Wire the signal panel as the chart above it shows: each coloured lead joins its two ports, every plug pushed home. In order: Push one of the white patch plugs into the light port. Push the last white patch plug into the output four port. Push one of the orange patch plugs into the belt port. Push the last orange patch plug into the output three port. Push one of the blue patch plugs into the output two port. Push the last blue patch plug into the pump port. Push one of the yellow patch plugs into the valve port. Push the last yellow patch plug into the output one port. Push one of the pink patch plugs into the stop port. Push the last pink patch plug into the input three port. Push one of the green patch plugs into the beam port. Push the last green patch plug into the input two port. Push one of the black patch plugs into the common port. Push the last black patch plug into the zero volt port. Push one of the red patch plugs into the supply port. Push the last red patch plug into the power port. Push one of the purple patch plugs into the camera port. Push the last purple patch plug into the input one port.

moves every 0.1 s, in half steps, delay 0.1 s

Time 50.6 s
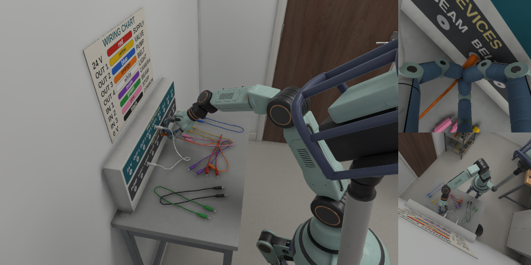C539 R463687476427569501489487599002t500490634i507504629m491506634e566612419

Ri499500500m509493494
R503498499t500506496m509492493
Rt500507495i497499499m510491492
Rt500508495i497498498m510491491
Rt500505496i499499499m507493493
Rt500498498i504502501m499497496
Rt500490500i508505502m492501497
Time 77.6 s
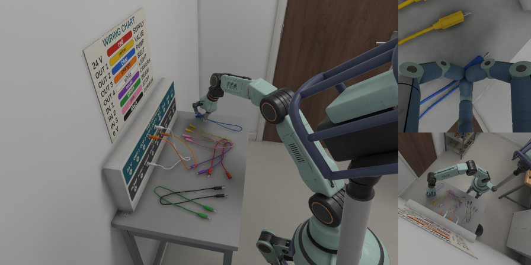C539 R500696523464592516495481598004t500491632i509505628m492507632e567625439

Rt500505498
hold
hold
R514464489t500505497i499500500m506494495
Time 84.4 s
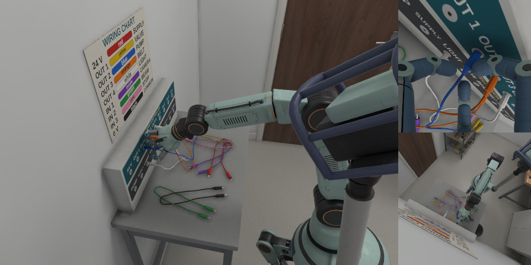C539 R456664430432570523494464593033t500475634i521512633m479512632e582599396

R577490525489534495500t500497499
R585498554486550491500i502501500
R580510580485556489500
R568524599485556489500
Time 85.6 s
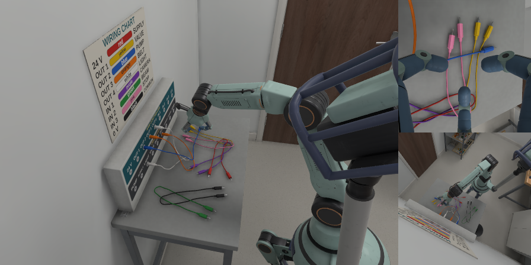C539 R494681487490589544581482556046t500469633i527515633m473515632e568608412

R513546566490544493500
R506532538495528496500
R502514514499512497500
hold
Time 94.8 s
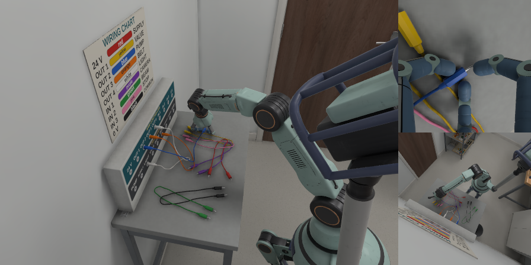C539 R505704507512592537597481515026t500478632i518510633m482510632e558622427

R498498499t500499501m498501501
R498488495
R495478487t500500501m499500500
R490472471t500503499i497498498m504498498
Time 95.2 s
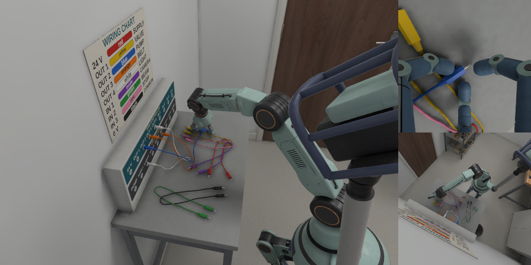C539 R505702506512592537597481515028t500477633i518510633m481511633e558621426

R486474460t500504500i498499500m503499500
R491484472t500503498i497498498m503498498
R497494492t500499500i501500501m500500501
Rt500502499i497498499m503498499
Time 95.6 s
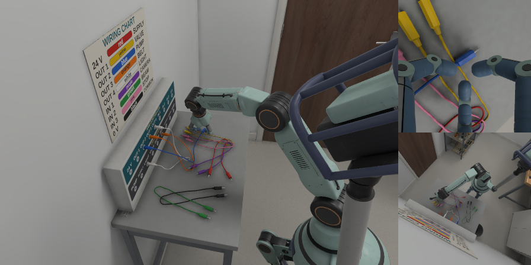C539 R503698500512592537597481515022t500480632i516509631m484509632e559618422

Rt500499501i501501501m499500501
R500502500t500502500i497499499m503498499
R495512502500502500500t500500501i501501501m499501501
R489524504500504500500
R491524505i502501501
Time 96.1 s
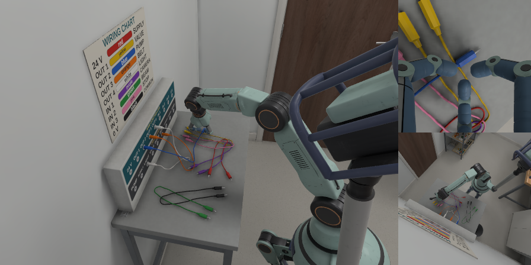C539 R502700500513592536597481514020t500481633i515509632m485509632e557620423

R497520505
R501522503
R502524501t500506500i496498500m504497500
R501516498i496498501
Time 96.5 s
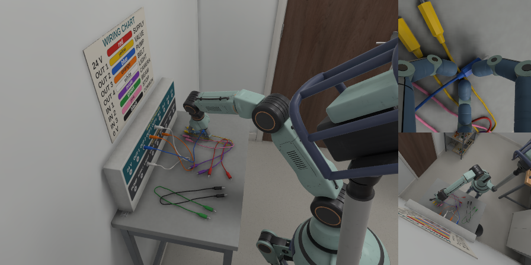C539 R501704501513592537597481513022t500481633i517510632m484509633e557621424

R500516500i497498501m504497500
Rt500499499i496498501m505497500
Rm500499499
hold
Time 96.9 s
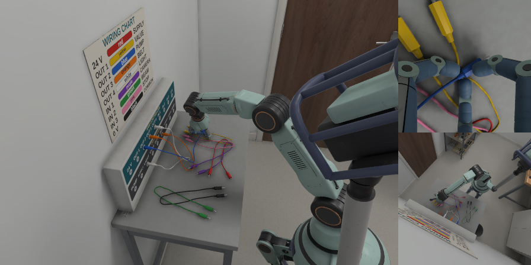C539 R501704501513592537597481513018t500483633i517509632m488508634e556621424

Rt500503499i498499500m503497498
R500514500t500505497i495497498m507495496
R502510501t500507496i492496496m510494494
R501504503m509494494
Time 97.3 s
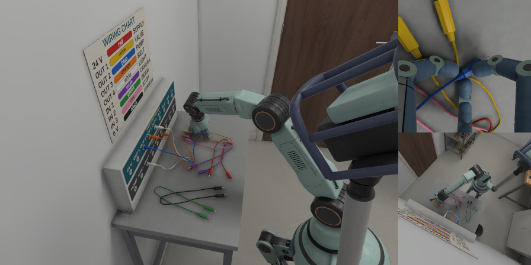C539 R501705501513592537597481513016t500484632i516509630m489508632e557622424

R501494503t500506497
R501480503i496498500
R501466503t500504499i499499501m504496497
R501454503t500503499i501500502m503497498
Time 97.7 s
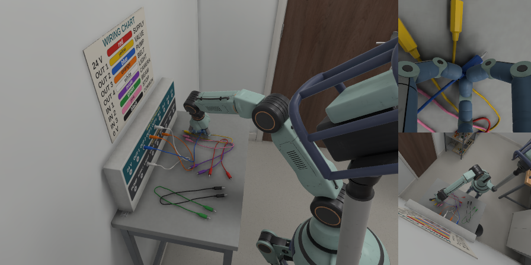C539 R502702502513592536597481513006t500487631i509506628m493506630e557621424

R502452501i501500502
R500470500t500503499i500500501m504496498
R500490500i499500500
hold
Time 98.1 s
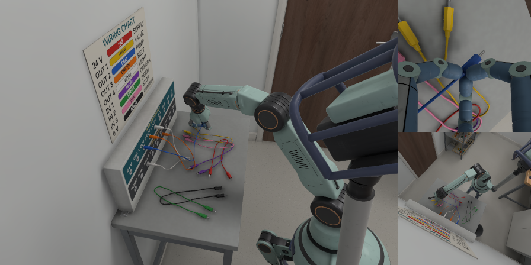C539 R502694502513592536597481513006t500488631i510506629m493506632e558620423

Rt500502499i501501501m502497498
R501494498
R500464487503492499500
R498430468505480498500
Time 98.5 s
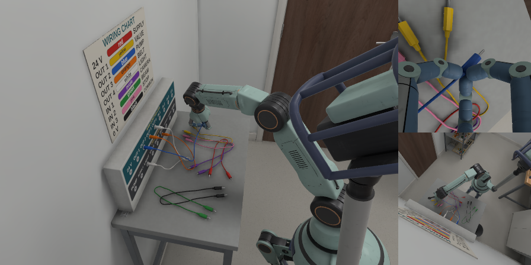C539 R502693502513592537597481514006t500488632i510506630m493506632e559618422

R495414440508466497500
R494416415509456495500
R491426396511452496500m503496497
R489440388511452496500t500503499i499499500m504496497
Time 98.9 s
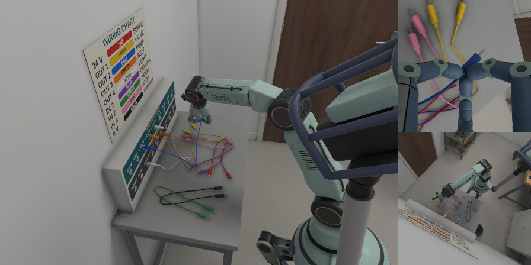C539 R500675487503589545589477539006t500488632i510506630m493506632e571605408

R485454382509452495500t500504498i498498499m505495496
R482466379509454495500i497498499m506495495
R480478373508456497500t500505497i497498498m507494494
R478490374506456496500t500507497i496498498m508494494
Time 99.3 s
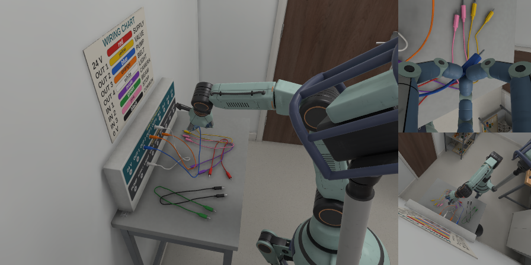C539 R496665461489585551570470565005t500488632i509505629m493506632e585598396

R473500374507454494500t500507496i496498498
R470508377508456497500m508493494
R462518378508456497500t500506496m508492493
R458526383508454497500
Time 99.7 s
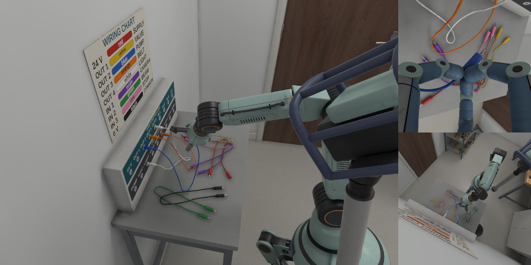C539 R490665434473582551543463582002t500490632i507504628m494507633e592596394

R449536387508452497500
R443546396509452495500
R431556408509452495500
R420560420508452497500
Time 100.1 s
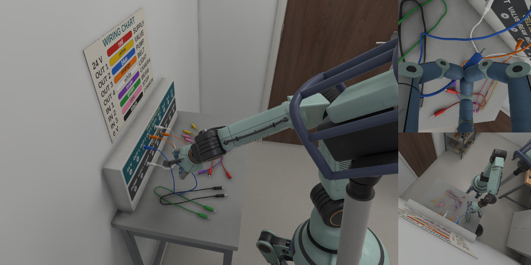C539 R479674410459579545510455589002t500490632i507504628m494507633e584598393

R410560446506456496500
R406556469505462498500
R419540488504476500500
R442522501502488501500
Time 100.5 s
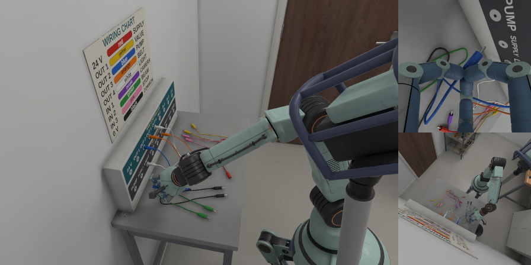C539 R460686399449578535483451585001t500491632i507503628m494506633e569603390

R471510506
R491504505t500505497i498500499m507493494
Rt500504498i498500500m506494495
Ri499500500
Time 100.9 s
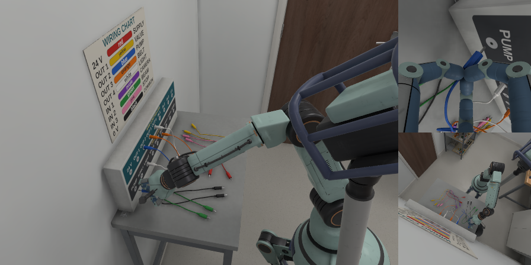C539 R454687399448578534480450584001t500491632i507503628m494507633e566605390

hold
hold
hold
R489496495500512500500
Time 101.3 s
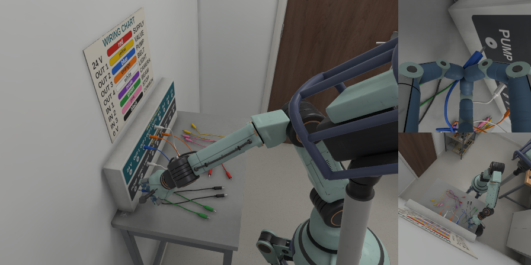C539 R454687400448578534481450584001t500491632i508503629m494507633e566605390

R482494491500522500500
R485500495498516499500
R494504504
R498506510500502500500
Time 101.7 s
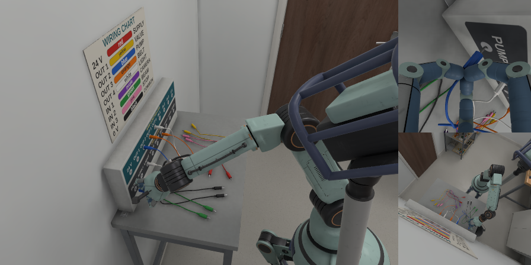C539 R451687399452579539490451587001t500491632i508503629m494507633e562607389

R497506507
R494502504
R491498500502500501500
R489496499504498506500
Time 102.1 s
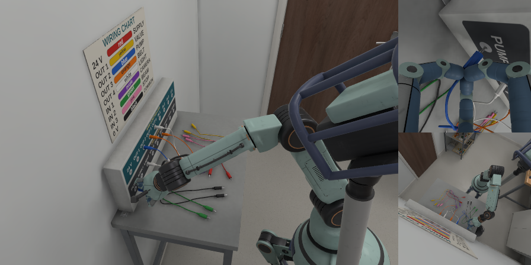C539 R451688400452578539490451586001t500491632i507503629m494506633e561608389

R487498500505496513500
R482500505508494519500t500505497i497499499m507493494
R478502505509494522500t500506496i496499498m508493493
R473500505507494519500
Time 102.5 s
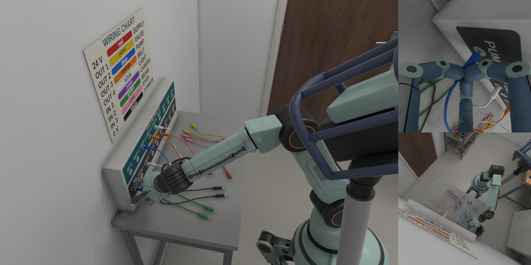C539 R448687400443571541493445584002t500490632i507503629m493506633e562607389

R471500506505496513500m510492493
R476500504503498508500
R483500503
R497502501
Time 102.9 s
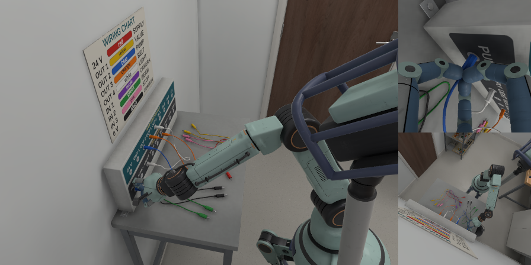C539 R446687400437565542495443582003t500489631i505503628m490506633e562607389

R512502499
R512502497
Rt500507496m510492492
Rt500507496i496499498
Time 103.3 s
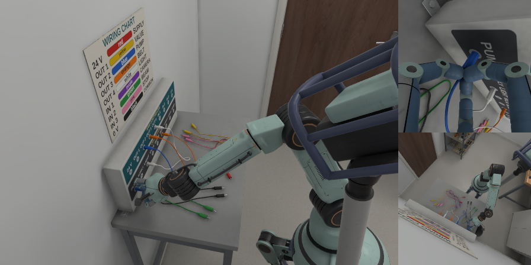C539 R448687400436565542495443582001t500491632i507503629m494507634e564606389

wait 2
Rt500503497i499500499m505494493
Rt500495500i505504502m496499497
Rt500491500i509506503m490502498
Rt500490501m489503500
Ri506503502m492503501
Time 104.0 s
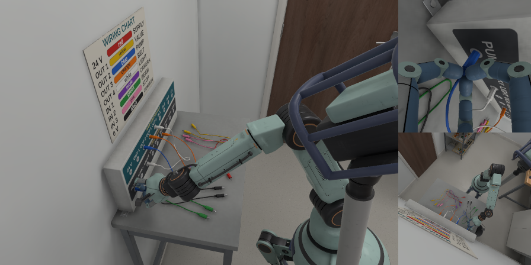C539 R448687400436565542496443582013t500485632i513507632m488507632e564606389

Rt500498500m497502501
hold
hold
R502500501
R507498499
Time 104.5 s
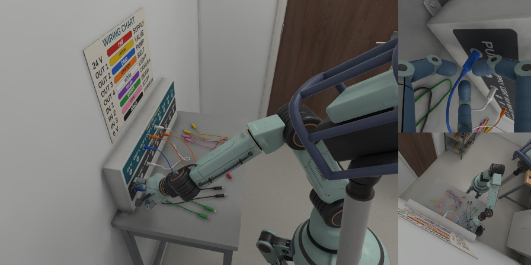C539 R448687400436565542496443582022t500481633i516509633m483510633e564606389

R521492497
R538486498498504499500
R562480523491512496500
R582478552486520496500
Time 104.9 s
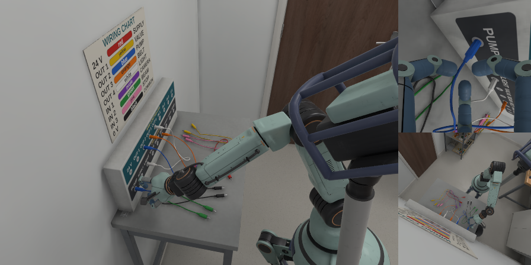C539 R457684402439566543498445583022t500481633i517509633m483510633e571602390

R581482582485522495500
R569488601484522492500
R558492611486522493500
R552494615487522494500
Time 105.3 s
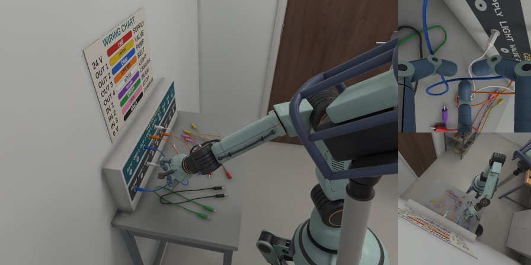C539 R473681422448573544510455589022t500481633i517509633m483510633e584598394

R545498616487520494500
R541500619487518494500
R538500622489518495500
R536502621489520495500
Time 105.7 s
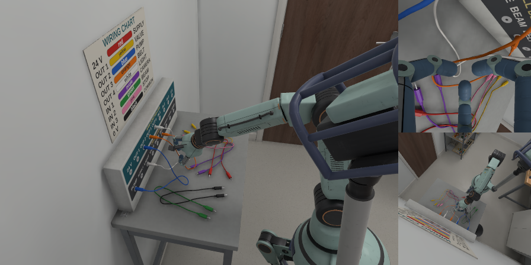C539 R482681448457580543521463591022t500481633i517509633m483510633e585598396

R534506620489520495500
R531506621489518495500
R529508622489520495500
R527510621487520494500
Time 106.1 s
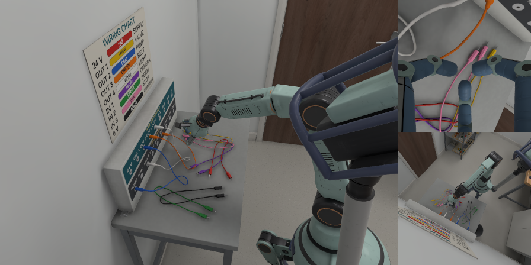C539 R489683475466585540533471590022t500481633i517509633m483510633e578601403

R526514623487522494500
R523518619487524494500
R517524601487522494500
R508526577487520494500
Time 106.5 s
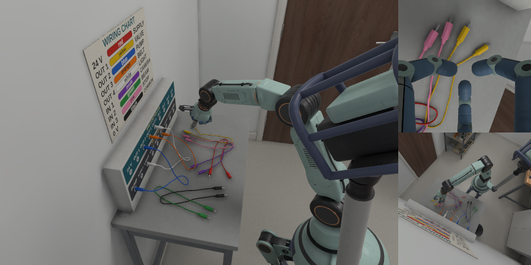C539 R494687500477591535547479586022t500481633i517509633m483510633e569610418

R504518542493512497500
R501506512
hold
hold
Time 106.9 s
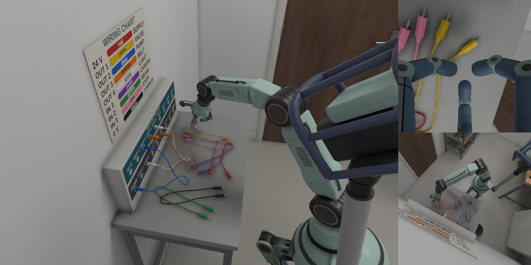C539 R495689505480592533551481584022t500481633i517509633m483510633e566614422

R494526513500502500500
R490552522
R488560525
R489550519
